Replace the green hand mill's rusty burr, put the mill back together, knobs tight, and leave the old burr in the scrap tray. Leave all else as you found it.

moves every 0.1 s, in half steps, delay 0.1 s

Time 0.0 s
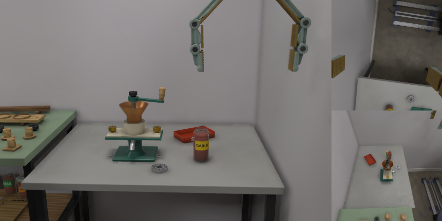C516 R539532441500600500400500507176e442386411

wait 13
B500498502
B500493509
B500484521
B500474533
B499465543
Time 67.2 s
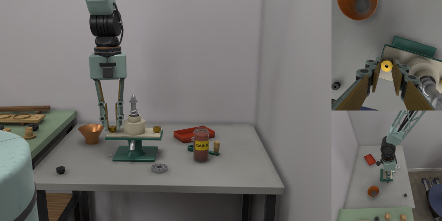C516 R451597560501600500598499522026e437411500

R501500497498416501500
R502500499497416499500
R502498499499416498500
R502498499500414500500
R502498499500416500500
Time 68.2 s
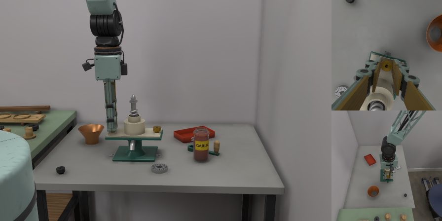C516 R451597560500600500479500598026e438411500

R502498499499416498500
R502498499499416498500
R502498499499416498500
R502498499500416500500
R502498499500416500500
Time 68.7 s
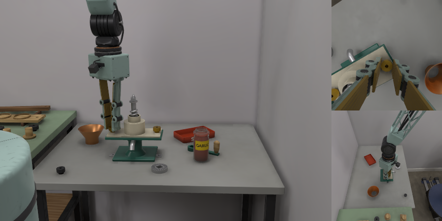C516 R451597560500600500412500547026e438411500

R502498499499416498500
R502498499499416498500
R500498500500418500500
R500498500499418498500
R500498500499416498500
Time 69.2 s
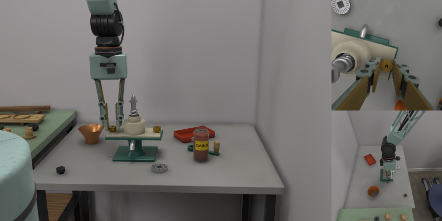C516 R451597560500600500402500479026e438411500

R500498500500416500500
R500498500502418499500
R500498500500418500500
R500498500500418500500
R500498500500416500500
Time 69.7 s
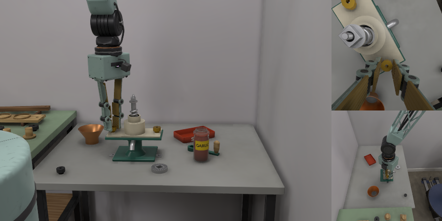C516 R451597560500600500445500416026e438411500

R500498500500416500500
R500498500500418500500
R500498500500418500500
R500498500500416500500
R499498498500416500500
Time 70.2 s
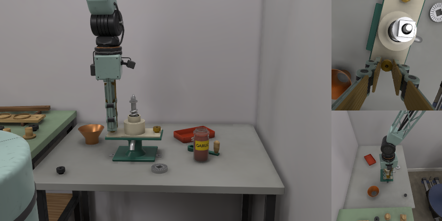C516 R451597560500600500520500402026e438411500

R499498498500416500500
R499498498500418500500
R501498497500418500500
R501498497500418500500
R501498497500426500510
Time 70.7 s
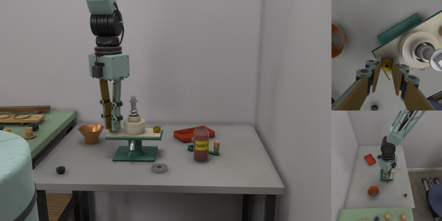C516 R451597560500600500583500445026e438411500

R501498497500458500500
hold
R500500500500500500500
hold
hold
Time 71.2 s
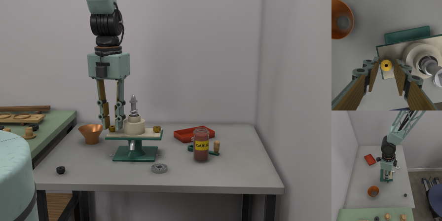C516 R451597560500600500592500461036e438411500

hold
R500500500500534500500
R500500500500570500500
R500500500500584500500
R500500500500584500500
R500500500500584500500
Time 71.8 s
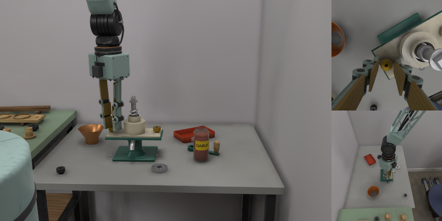C516 R451597560500600500563500423036e438411500

R500500500500582500500
R500500500500582500500
R500500500500582500500
R500500500500582500500
R500500500500584500500
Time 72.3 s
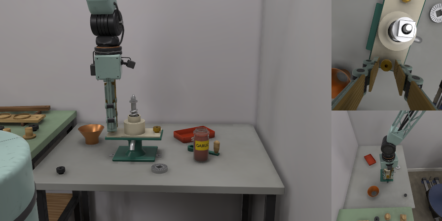C516 R451597560500600500491500400036e438411500

R500500500500584500500
R500500500500582500500
R500500500500582500500
R500500500500582500500
R500500500500584500500
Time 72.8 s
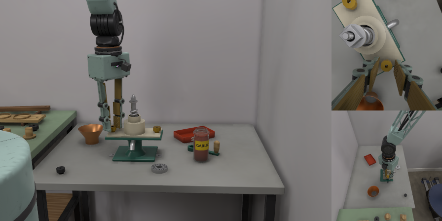C516 R451597560500600500423500436036e438411500

R500500500500584500500
R500500500500582500500
R500500500500582500500
R500500500500582500500
R501500497500584500500
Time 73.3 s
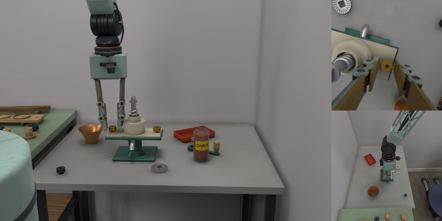C516 R451596561500600500400500508036e438411500

R500500488500586500500
R497502481500586500500
R498500494502586499500
R499500503500586500500
R500500500500584500500
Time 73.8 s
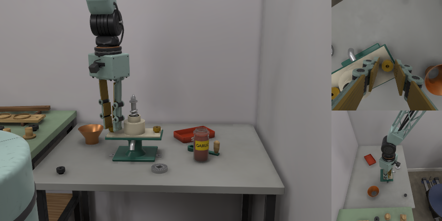C516 R451597560500600500436500576036e438411500

R500500500500584500500
R500500500500584500500
R501500502500582500500
R500500500502582499500
R500500500502584499500
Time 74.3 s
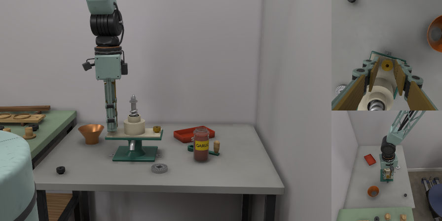C516 R451597560500600500508500600036e438411500

R500500500500584500500
R500500500500582500500
R500500500500582500500
R500498500500582500500
R500500500500584500500
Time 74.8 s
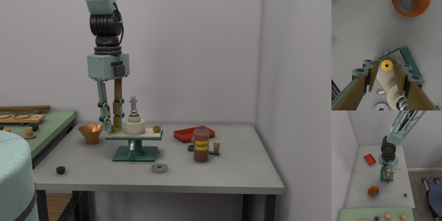C516 R451596560500600500576500565036e438411500

R500500500500582500500
R500500500500582500500
R500500500500572500500
R500500500500542500500
hold
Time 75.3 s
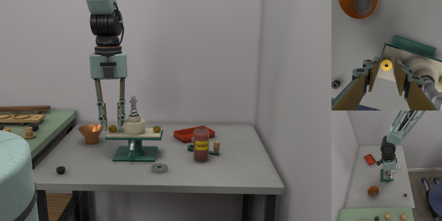C516 R451596560500600500600500499036e438411500

hold
R501500497502500499464
hold
hold
hold
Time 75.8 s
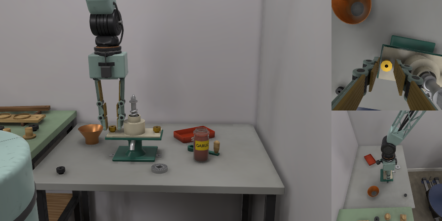C516 R451596560500600500600500497025e437411500

hold
hold
hold
hold
R500500500500464500500
R500500500500430500500
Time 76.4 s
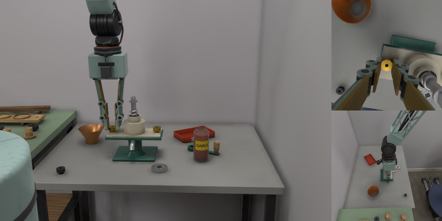C516 R451596560500600500600500506024e437411500

R500500500500416500500
R502500499500416500500
R502500499500416500500
R500500500500416500500
R500500500500416500500
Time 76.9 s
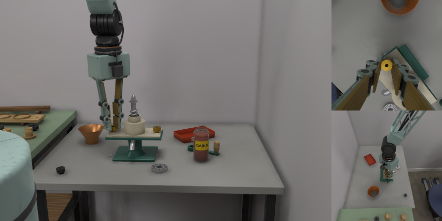C516 R451596560500600500566500575024e438411500

R500500500500416500500
R500500500499418498500
R500500500499418498500
R500500500500418500500
R500500500500416500500
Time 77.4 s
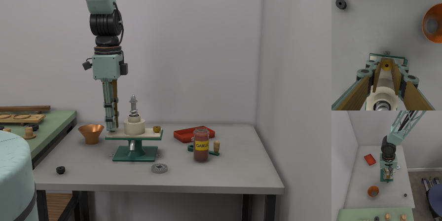C516 R451596560500600500494500600024e438411500

R500500500500416500500
R499500498500418500500
R499500498499418498500
R499500498499416498500
R501500497500416500500
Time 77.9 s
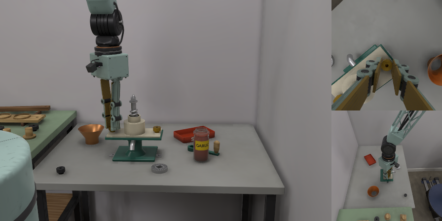C516 R451596560500600500425500566024e438411500

R501500497500418500500
R501500497499418498500
R501500497499416498500
R501500497499416498500
R501500497499416498500
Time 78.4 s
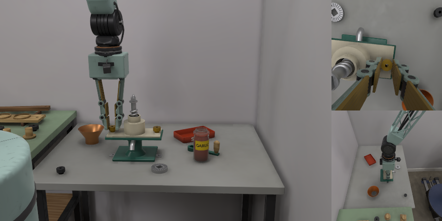C516 R451596560500600500400500494024e438411500

R501500497499418498500
R501500497499418498500
R501500497499416498500
R502500499499416498500
R502500499499418498500
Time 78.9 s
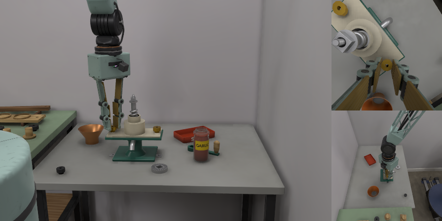C516 R451596560499600500434500425024e438411500

R502500499501418497500
R502500499501416497500
R502500499500418500500
R502500499500418500500
R502500499500416500500
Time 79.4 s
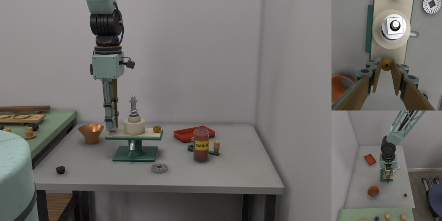C516 R451596560500600500513500401024e438411500

R502500499501416497500
R502500499501418497500
R502500499500418500500
R502500499498418501500
R502500499500416500500
